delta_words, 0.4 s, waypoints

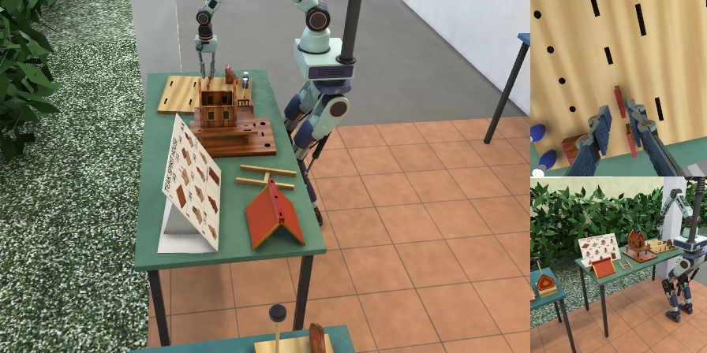R -233 1060 2064, 1 100 0, -100 1 0, 26. Base. Camera 1903, 2 63 78, 100 -4 0

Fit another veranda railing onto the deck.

R left 2 down 58 away 3 tipleft 1 close 1
